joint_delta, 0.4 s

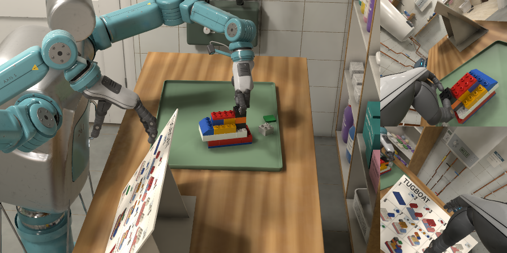R joints 52 124 5 113 123 -81 22, 370 -392 321, 0 0 -100, 100 0 0, 96, tips 15 -12 123, 21 106 124, 4 106 125. L joints 119 30 -100 77 124 -59 -36, 602 76 103, 0 0 -100, -22 97 0, 13, tips 17 -27 107, 18 -66 108, 6 -44 63. Torso joints 170. Base. Camera 620 -1457 1036, -9 84 -54, 100 10 -1

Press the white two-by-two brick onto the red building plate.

L501499502496501497499502t499501500i499497500m500501510 B500500500
